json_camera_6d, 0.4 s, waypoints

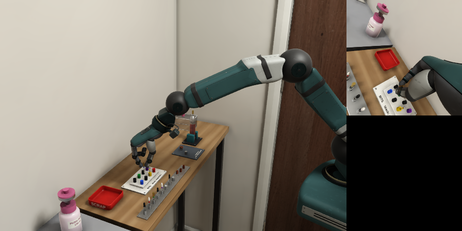R -97 159 1087, 1 92 39, -100 -1 4, 0, tips 15 37 124, 16 56 125, 6 44 69. Camera 661, 0 -92 -39
{"arm": {"position": [-0.097, 0.159, 1.087], "rotation": [-0.038, 0.386, -0.922, -0.999, -0.005, 0.039], "gripper": 0.000, "thumb": [0.015, 0.037, 0.124], "index": [0.016, 0.056, 0.125], "middle": [0.006, 0.044, 0.069]}}

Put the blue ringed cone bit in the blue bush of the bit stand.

{"arm": {"position": [-0.103, 0.182, 1.098], "rotation": [-0.037, 0.386, -0.922, -0.999, -0.013, 0.035], "gripper": 0.000, "thumb": [0.015, 0.039, 0.123], "index": [0.016, 0.055, 0.124], "middle": [0.006, 0.044, 0.070]}}
